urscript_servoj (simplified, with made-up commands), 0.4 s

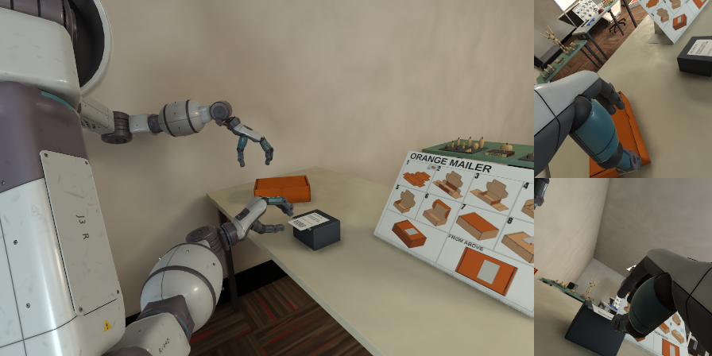R joints -6 32 -40 116 -85 -62 99, 499 -177 112, 84 -22 -49, 47 -13 87, 32, tips 21 32 153, 30 84 155, 6 84 155. L joints 59 47 -59 102 64 -59 3, 686 148 213, 1 0 -100, -72 69 -1, 86, tips 21 -5 153, 30 -111 154, 6 -112 154. Torso joints 571. Base. Camera -40 -718 481, 64 71 -29, 72 -69 -9
right: servoj([-0.1017, 0.5508, -0.6914, 2.0285, -1.4898, -1.0809, 1.7273])
right: rq_move(187)
right: set_thumb([0.021, 0.032, 0.153])
right: set_index([0.030, 0.084, 0.155])
right: set_middle([0.006, 0.084, 0.155])
left: servoj([1.0225, 0.8213, -1.0374, 1.7737, 1.1152, -1.0227, 0.0602])
left: rq_move(70)
left: set_thumb([0.021, -0.005, 0.153])
left: set_index([0.030, -0.111, 0.154])
left: set_middle([0.006, -0.112, 0.154])
set_torso([0.571])
set_base([0.000, 0.000, 0.0000])

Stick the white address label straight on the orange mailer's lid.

right: servoj([-0.0265, 0.5320, -0.6934, 1.9003, -1.4858, -1.0505, 1.8014])
left: servoj([1.0226, 0.8221, -1.0369, 1.7750, 1.1154, -1.0225, 0.0605])
left: rq_move(69)
left: set_thumb([0.022, -0.005, 0.153])
set_base([0.000, 0.000, 0.0001])
